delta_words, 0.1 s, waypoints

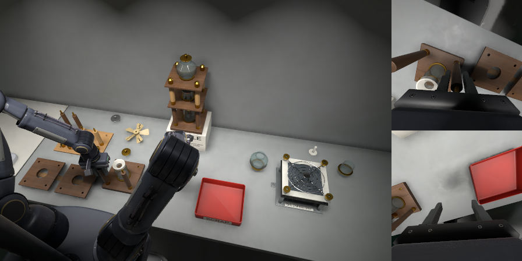R -84 906 531, 0 100 1, 90 0 -43, 72. L -438 970 579, 0 100 0, -100 0 -7, 30. Base. Camera 1887, -2 77 64, 100 2 0

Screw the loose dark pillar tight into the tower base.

R right 0 ccw 1 L near 1 ccw 29 B500500500
